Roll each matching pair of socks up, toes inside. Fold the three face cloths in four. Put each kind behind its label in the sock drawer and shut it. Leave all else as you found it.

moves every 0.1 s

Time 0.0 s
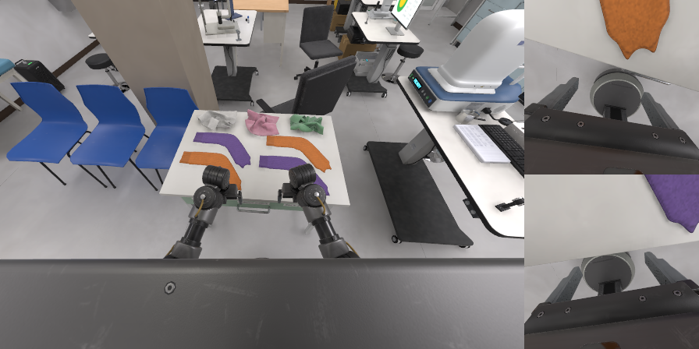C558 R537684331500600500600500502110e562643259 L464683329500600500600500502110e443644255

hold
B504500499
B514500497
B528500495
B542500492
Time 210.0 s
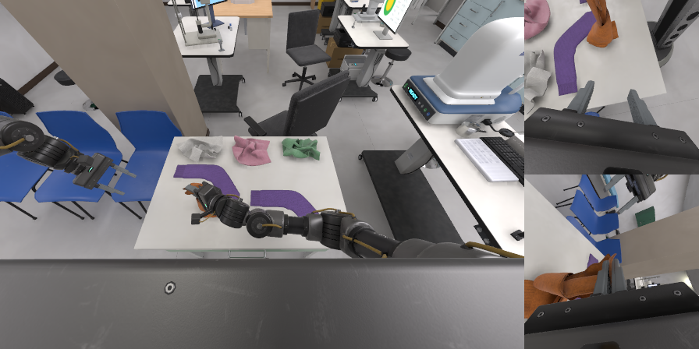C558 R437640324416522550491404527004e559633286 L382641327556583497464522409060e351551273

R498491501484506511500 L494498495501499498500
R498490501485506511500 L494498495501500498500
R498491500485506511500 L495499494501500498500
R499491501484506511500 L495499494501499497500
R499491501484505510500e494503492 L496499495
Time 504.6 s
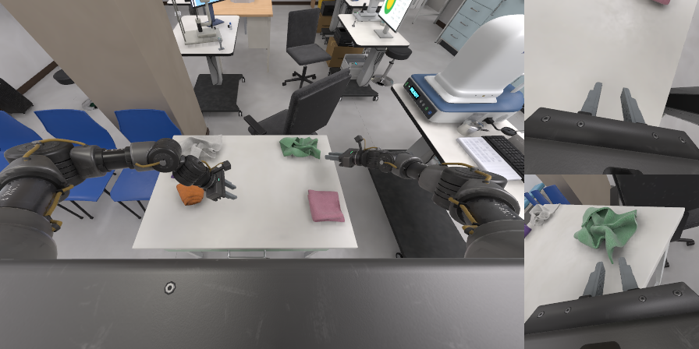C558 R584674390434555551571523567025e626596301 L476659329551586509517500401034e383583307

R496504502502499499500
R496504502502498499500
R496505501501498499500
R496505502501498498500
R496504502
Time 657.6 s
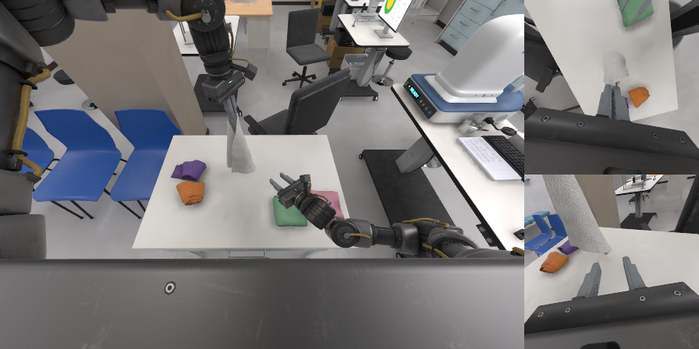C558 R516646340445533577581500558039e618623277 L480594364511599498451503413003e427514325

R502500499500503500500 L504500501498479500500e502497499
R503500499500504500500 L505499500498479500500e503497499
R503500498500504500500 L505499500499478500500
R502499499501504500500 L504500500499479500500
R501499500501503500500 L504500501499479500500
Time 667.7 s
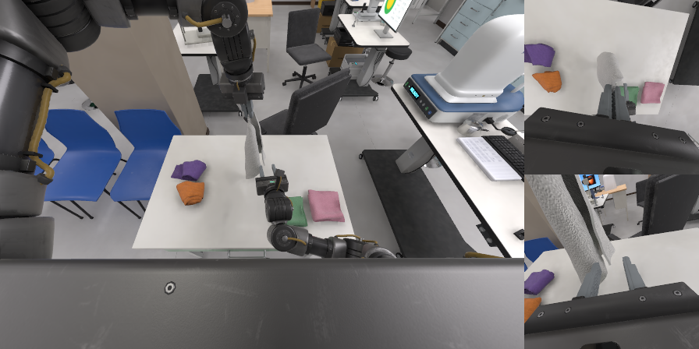C558 R507646352485530594599500516039e574641268 L493594366510599513599491487003e433516326

hold
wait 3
R501501502502500500500
R501502504504501501500
R502504507506502501500
R502505508507502501500
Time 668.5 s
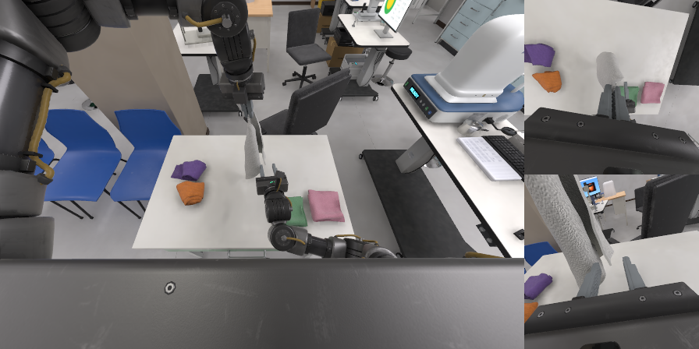C558 R508647354487524596599500514039e574641269 L493594366510599513599491487003e433516326

R501505510507502500500
R500504510507502500500
R500503511506501501500
R500503512505501501500
R499502513504501501500
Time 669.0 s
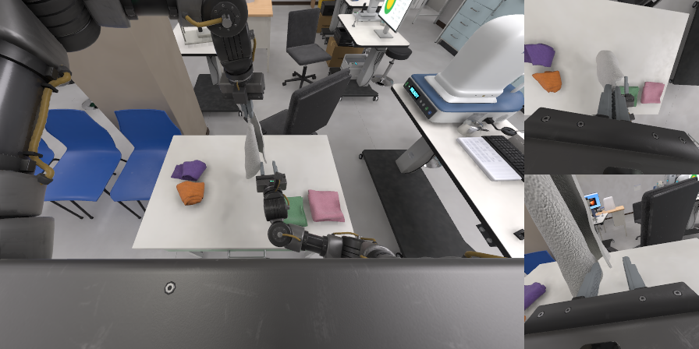C558 R508649359489515598599500512039e573640270 L493594366510599513599491487003e433516326

R498501513503501500500
R499501511503501500500
R499501509e498497508
R499501505501500500500
hold
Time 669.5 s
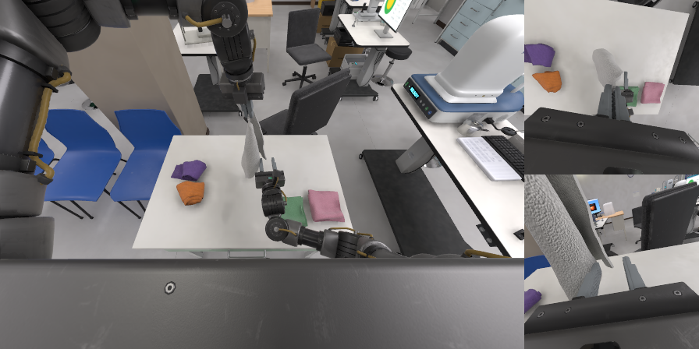C558 R507650364490510599599500510039e571639273 L493594366510599513599491487003e433516326

hold
hold
hold
hold
hold
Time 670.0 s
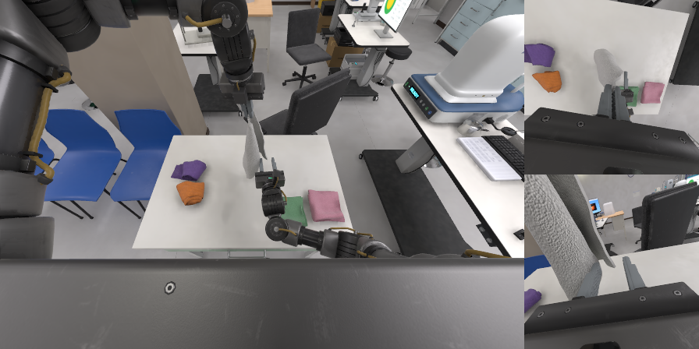C558 R507650364490510599599500510039e571639273 L493594366510599513599491487003e433516326

hold
hold
hold
hold
hold
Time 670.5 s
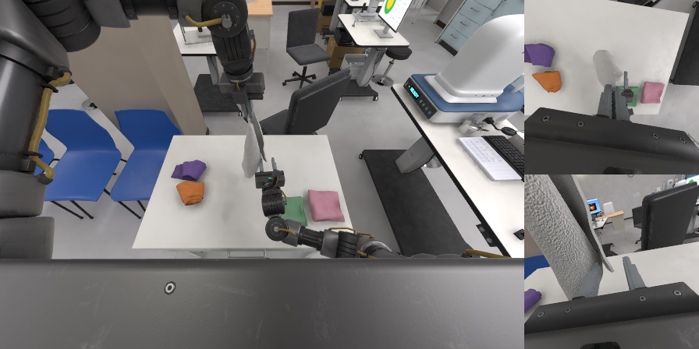C558 R507650364490510599599500510039e571639273 L493594366510599513599491487003e433516326

hold
hold
hold
hold
hold
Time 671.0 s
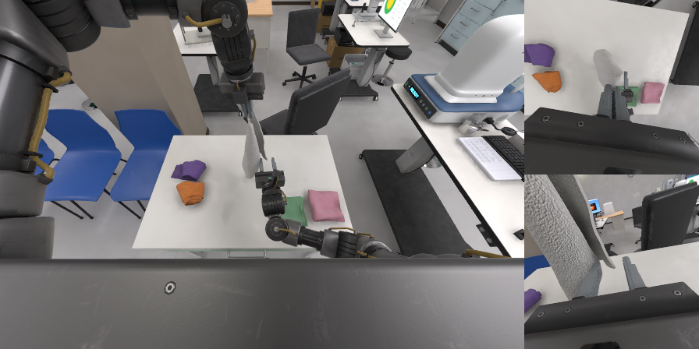C558 R507650364490510599599500510039e571639273 L493594366510599513599491487003e433516326

hold
hold
hold
hold
hold
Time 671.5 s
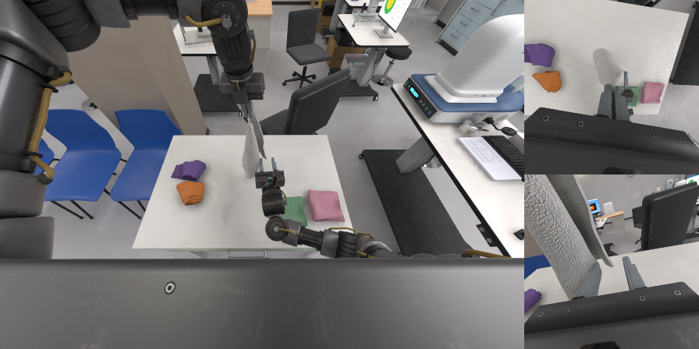C558 R507650364490510599599500510039e571639273 L493594366510599513599491487003e433516326

hold
hold
hold
hold
hold
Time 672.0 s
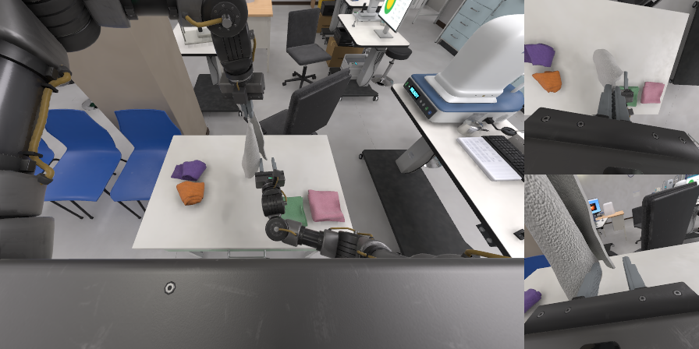C558 R507650364490510599599500510039e571639273 L493594366510599513599491487003e433516326

hold
hold
hold
hold
hold
R500499500500500500493
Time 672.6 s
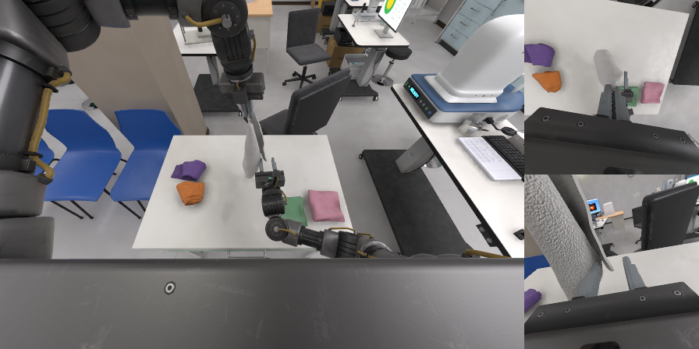C558 R507650364490510599599500510039e571639273 L493594366510599513599491487003e433516326

R501500501
R502500503
R502500504
R500500505
R499501505
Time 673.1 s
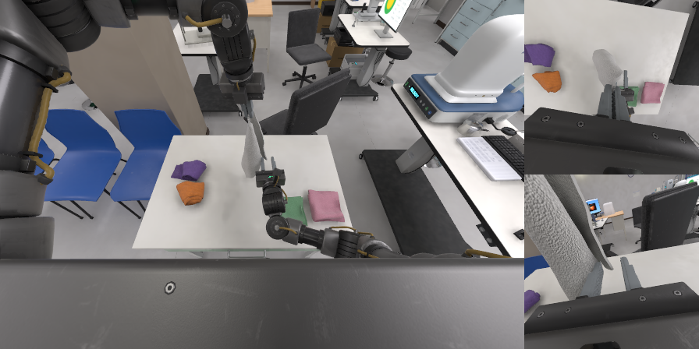C558 R508650366490510599599500510032e571639274 L493594366510599513599491487003e433516326

R499500505
R500500503
hold
hold
R500500500
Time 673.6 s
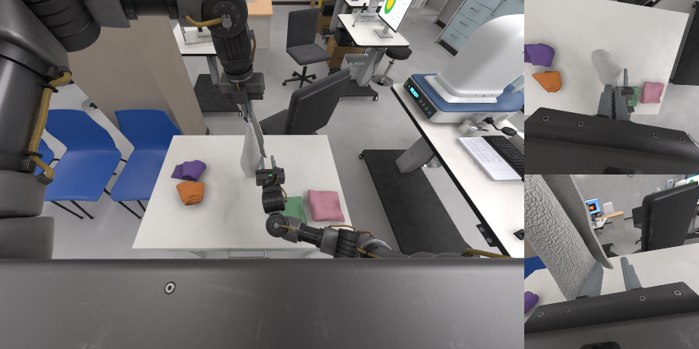C558 R508650367490510599599500510032e571639275 L493594366510599513599491487003e433516326

hold
hold
hold
hold
hold
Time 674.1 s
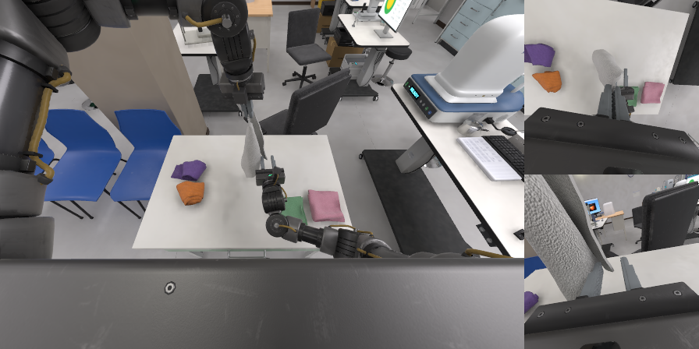C558 R508650367490510599599500510032e571639275 L493594366510599513599491487003e433516326

hold
hold
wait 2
R500500500500498500500
R501500500500496500500
R502500501500493500500
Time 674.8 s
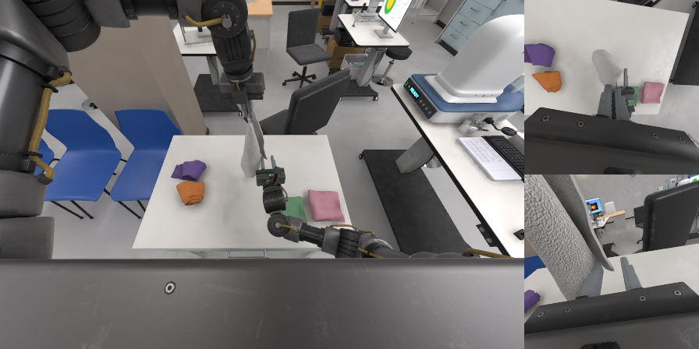C558 R508650368487510599599500513032e573639275 L493594366510599513599491487003e433516326

R502500501500492500500
R503499501500491500500
R502499501500490500500
R502499501500490500500
R502500500500490500500
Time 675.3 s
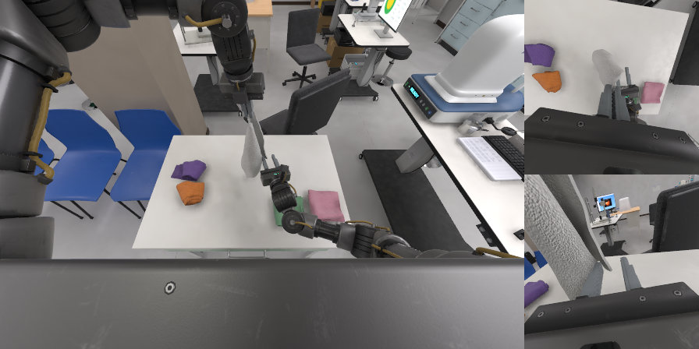C558 R509650368473510596596500528032e584636278 L493594366510599513599491487003e433516326

R502500500500492500500
R502500500500494500500
hold
hold
hold
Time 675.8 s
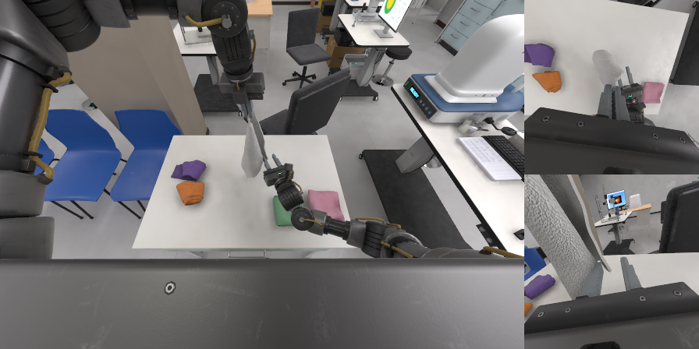C558 R509650368465511593593500536032e591634279 L493594366510599513599491487003e433516326

R500500500
R500500500500500500487
R501500502
R501500505
R500501507
R498501507
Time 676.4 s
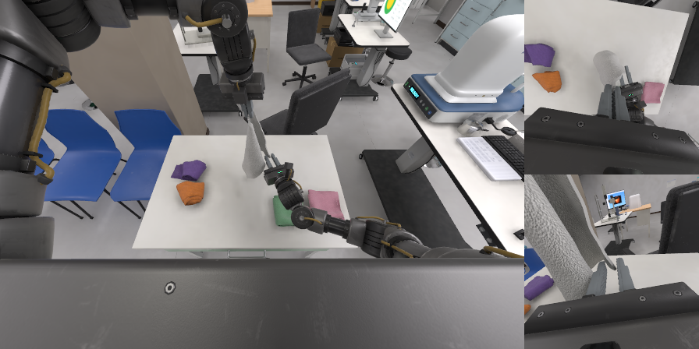C558 R509650370465511593593500536019e590634280 L493594366510599513599491487003e433516326

R498500505
hold
hold
hold
hold
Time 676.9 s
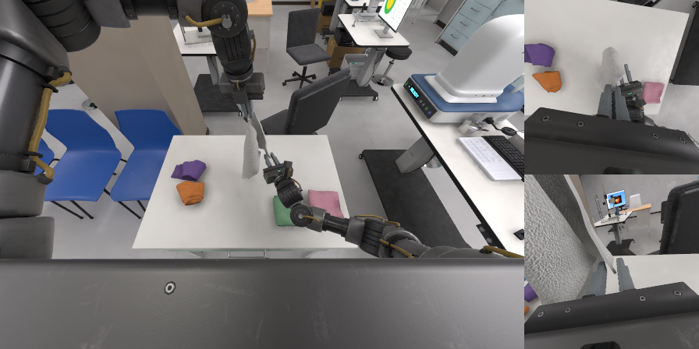C558 R509650371465511593593500536019e590634281 L493594366510599513599491487003e433516326

hold
hold
hold
hold
hold
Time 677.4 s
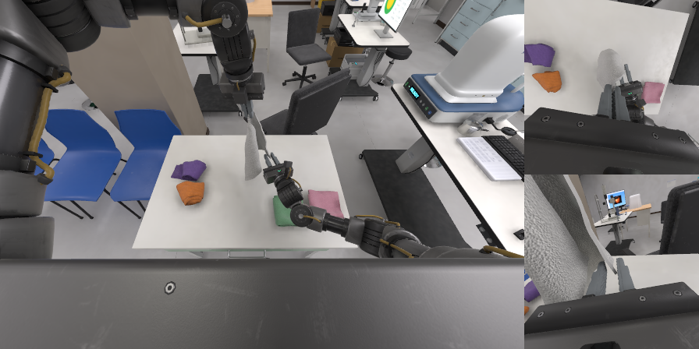C558 R509650371465511593593500536019e590634281 L493594366510599513599491487003e433516326

hold
hold
hold
hold
hold
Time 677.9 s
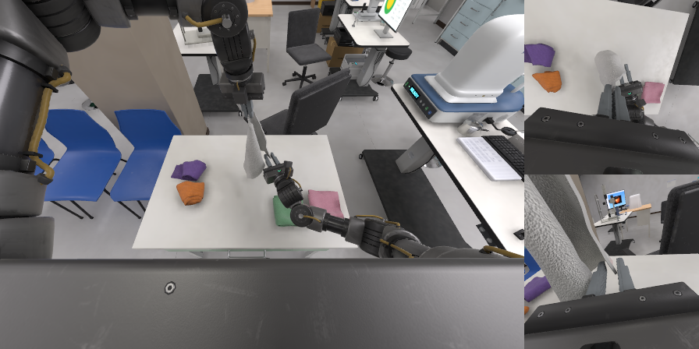C558 R509650371465511593593500536019e590634281 L493594366510599513599491487003e433516326

hold
hold
hold
hold
hold
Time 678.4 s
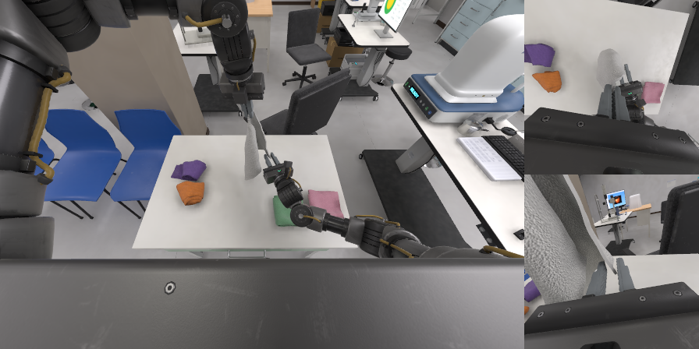C558 R509650371465511593593500536019e590634281 L493594366510599513599491487003e433516326

hold
R500500500500500500481
hold
hold
hold
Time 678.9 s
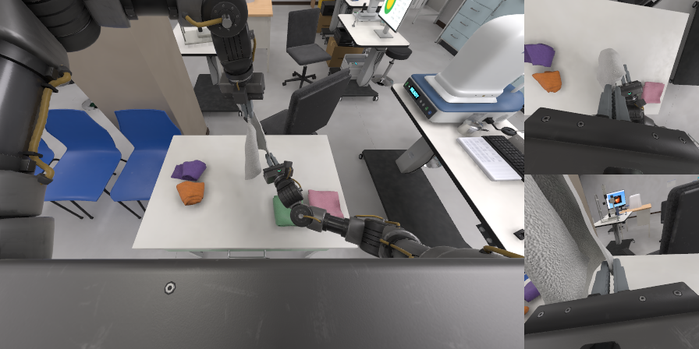C558 R509650371465511593593500536003e590634281 L493594366510599513599491487003e433516326

hold
hold
hold
hold
hold
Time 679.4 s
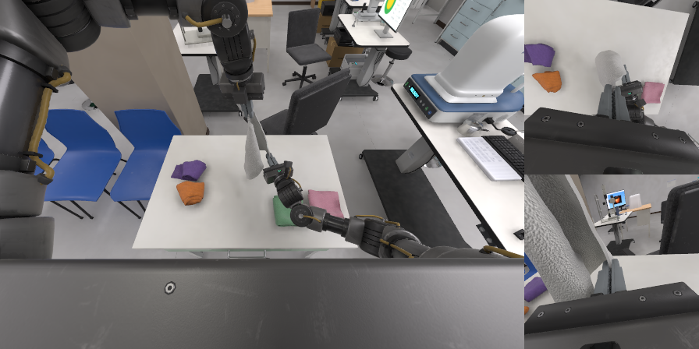C558 R509650371465511593593500536003e590634281 L493594366510599513599491487003e433516326

hold
hold
hold
hold
hold
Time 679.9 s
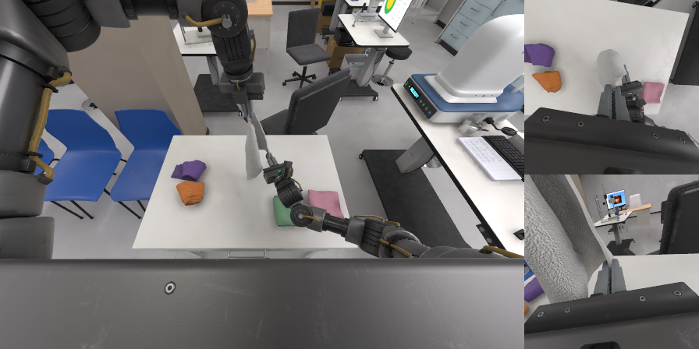C558 R509650371465511593593500536003e590634281 L493594366510599513599491487003e433516326

hold
hold
hold
hold
hold
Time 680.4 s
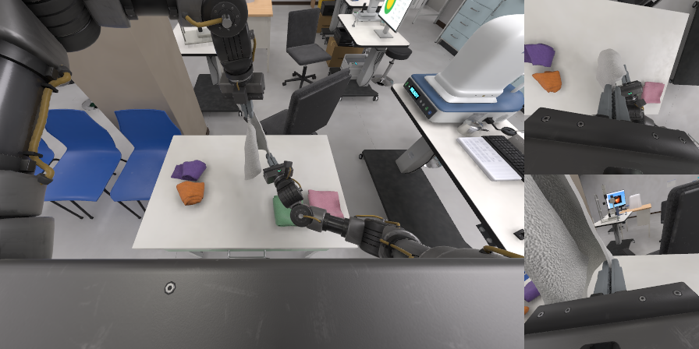C558 R509650371465511593593500536003e590634281 L493594366510599513599491487003e433516326

hold
hold
hold
hold
hold
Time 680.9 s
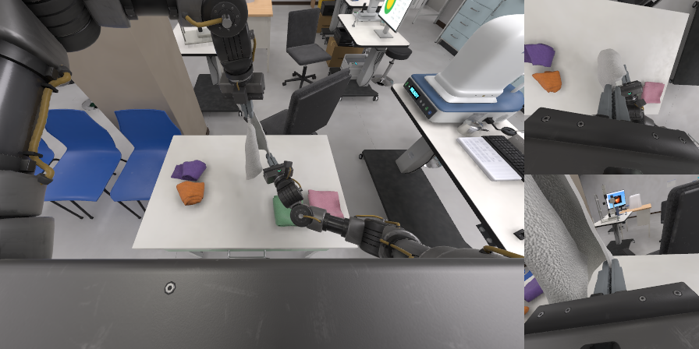C558 R509650371465511593593500536003e590634281 L493594366510599513599491487003e433516326

hold
hold
hold
hold
hold
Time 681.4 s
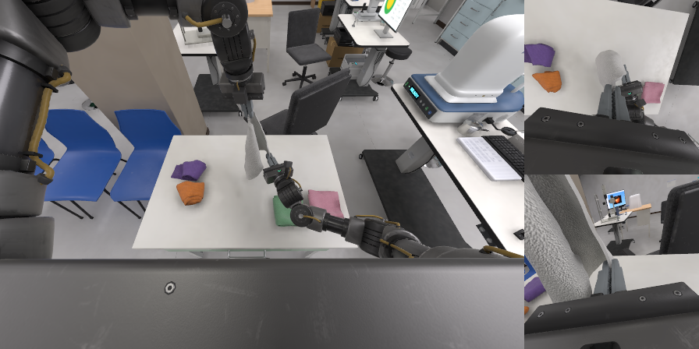C558 R509650371465511593593500536003e590634281 L493594366510599513599491487003e433516326

hold
hold
hold
hold
hold
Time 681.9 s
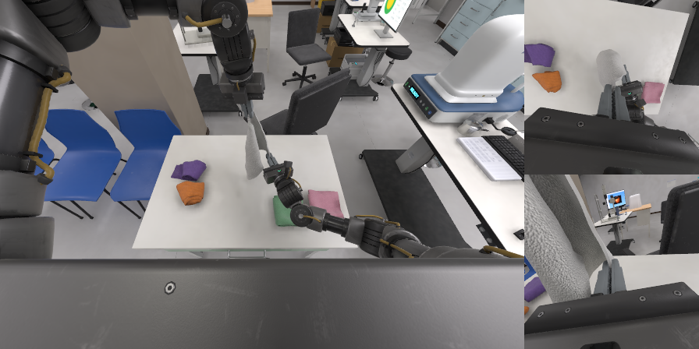C558 R509650371465511593593500536003e590634281 L493594366510599513599491487003e433516326

hold
hold
hold
hold
hold
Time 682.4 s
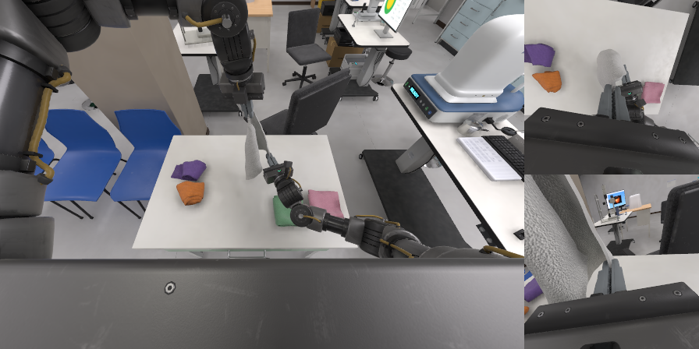C558 R509650371465511593593500536003e590634281 L493594366510599513599491487003e433516326

hold
hold
hold
hold
hold
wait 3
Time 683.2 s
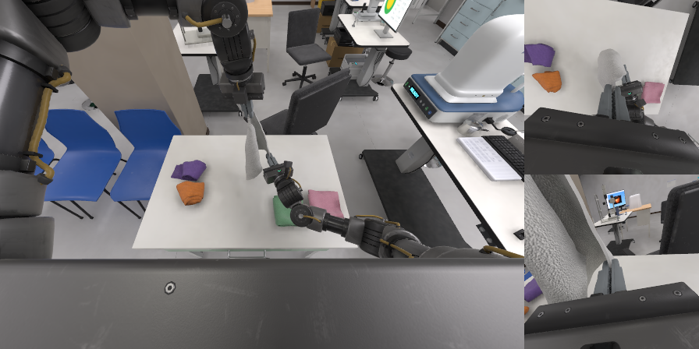C558 R509650371465511593593500536003e590634281 L493594366510599513599491487003e433516326

hold
hold
hold
hold
R501497499499498498500e508495506 L496499499501502500500
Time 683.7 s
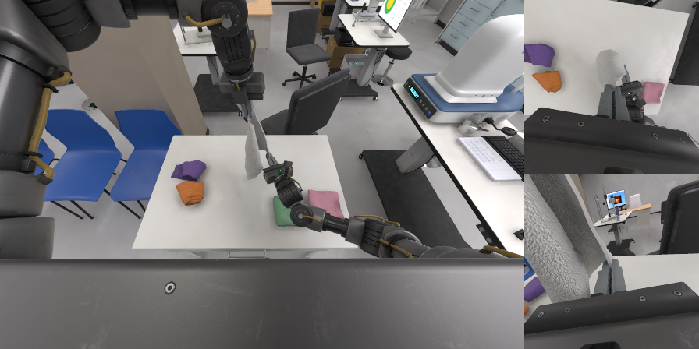C558 R509650371465511593593500536003e590634281 L493594366510599513599491487003e433516326

R502494498498496495500 L492498498503505499500
R503489497497494492500 L487497497505509498500
R502487496495493490500 L483497496506512497500
R502485495495492488500 L481497496507513497500
R502485495495491488500 L481498496507514497500
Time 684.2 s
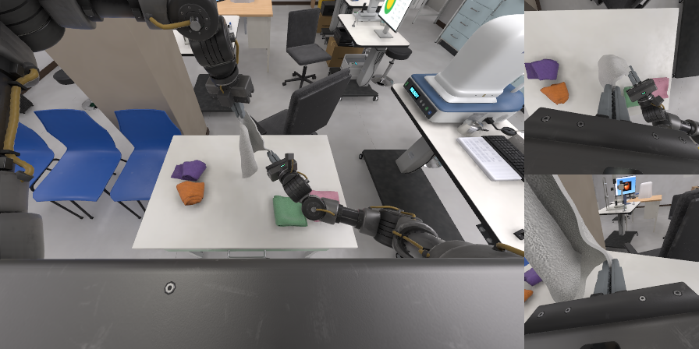C558 R510645369457523588588488546003e599628286 L485593364517597520594490468003e421515324

R503486495495491488500 L482498496507514497500
R503486496494491488500 L482499496507514497500
R502485495494491488500 L482500496507514497500
R501484495494491488500 L483502496507514497500
R500485495495491488500 L483502496507514497500
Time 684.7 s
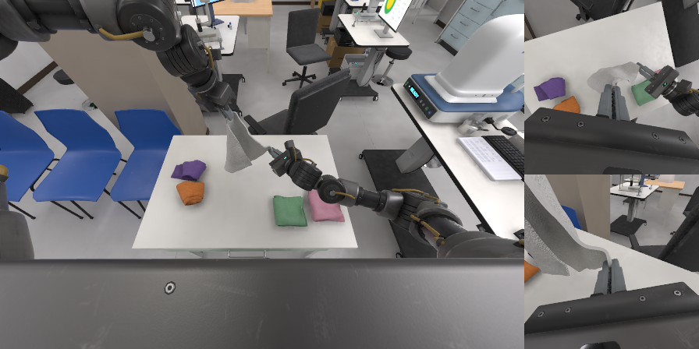C558 R511637367452540578577476560003e609617295 L477593362527593527584492446003e404517320

R501486495495491488500 L483502497507514497500e470506488
R501487495494491488500 L484503497507514497500
R501487495494492488500 L484504497507513497500
R500487495494492487500e498463532 L484505496507513497500
R499487495494491487500 L484506496507514497500
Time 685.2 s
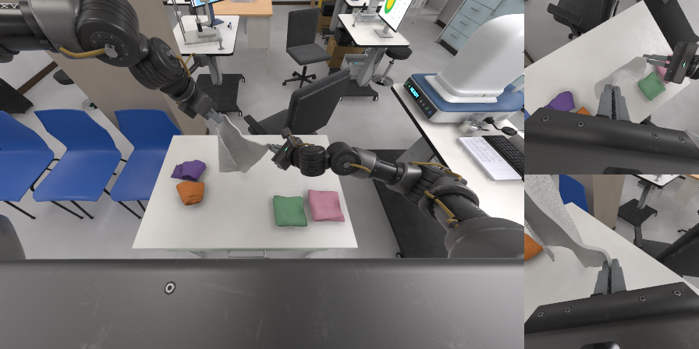C558 R512630364451555567561467572003e612602307 L469595361538588530568496427003e389522314

R498488495494491487500 L485507496508514497500
R498489495493491488500 L486508496508514497500
R499490495493492488500 L486509497507514497500
R499490495493492487500 L486510497507514498500
R498491495494492487500 L486510497507513497500
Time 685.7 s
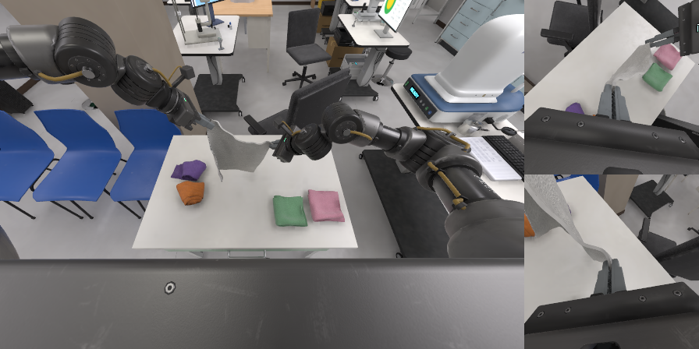C558 R512625362455569556545463581003e606585321 L462599359548582531551503414003e377530307

R496490495494491487500 L487511496507513497500
R496490494493491488500e478461520 L487512496507514497500
R496491494493492488500e479456519 L488513496508514497500
R497491494494492488500e479454516 L488514497508514497500
R496491494494492487500e476457514 L489514496508514497500
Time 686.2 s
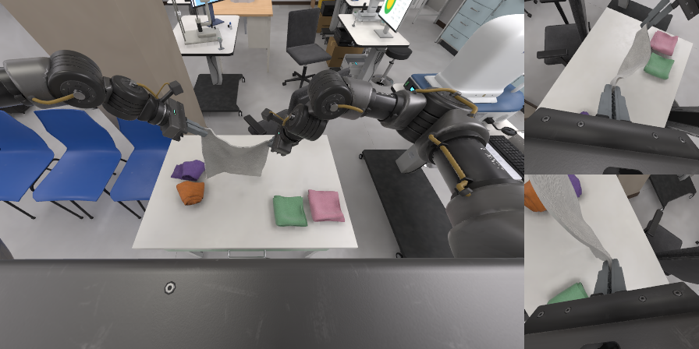C558 R510620359465584542523464591003e595566330 L455606357559575528528514405003e367539299

R496491494494491488500e475458510 L489514497507514497500
R496491494494491488500e477459509 L489515497507513497500
R495491495495491488500e473461507 L490515496507514497500
R494491495495492488500e471464505 L491515496507513497500
R495493495496494490500e474471503 L493512497506511498500
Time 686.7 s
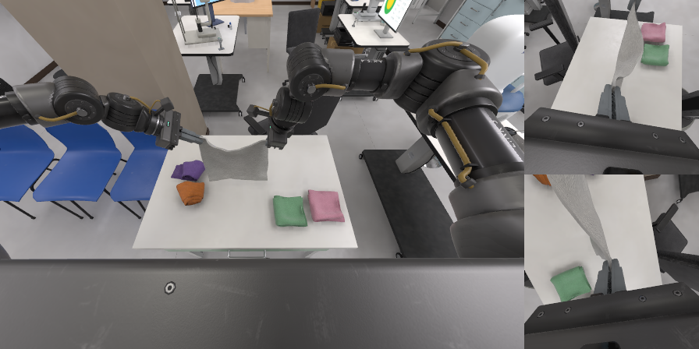C558 R507617357478593530503470595003e583547334 L450614355569569522507524403003e363546294

R497496496496495493500e481479501 L494511498505508499500
R499498498498497496500e491488500 L497505499
L500502500501502500500
hold
hold
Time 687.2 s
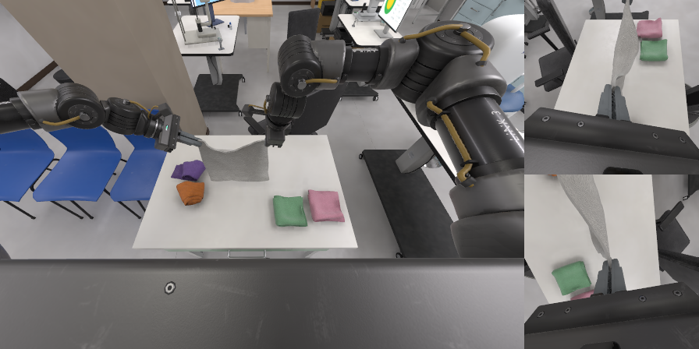C558 R507615356482595527499472596003e578540334 L449615355570568521501528404003e362548294

hold
hold
hold
hold
hold
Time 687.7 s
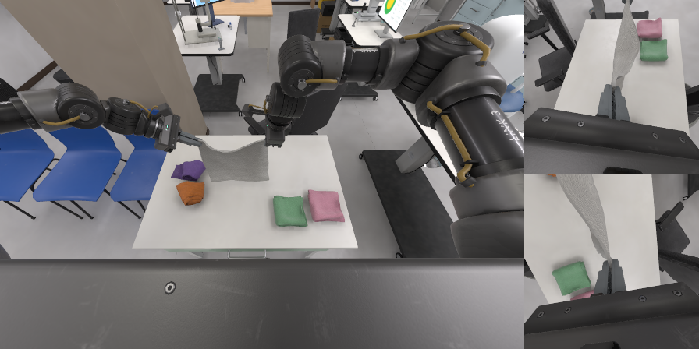C558 R507615356482595527499472596003e578541334 L449615355570568521502528404003e362548294

hold
hold
hold
hold
hold
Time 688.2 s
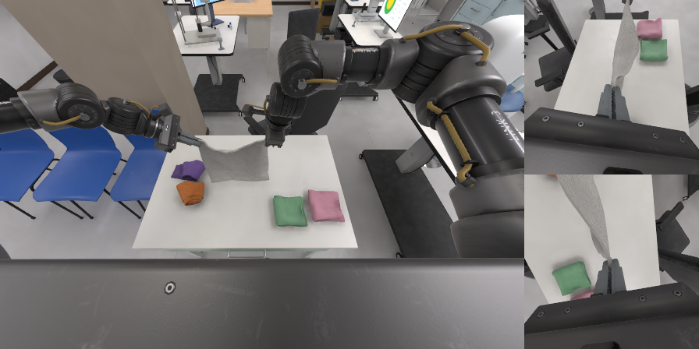C558 R507616356482595527499472596003e578541334 L449615355570568521502528404003e362548294

hold
hold
hold
hold
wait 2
R500504497 L500504497
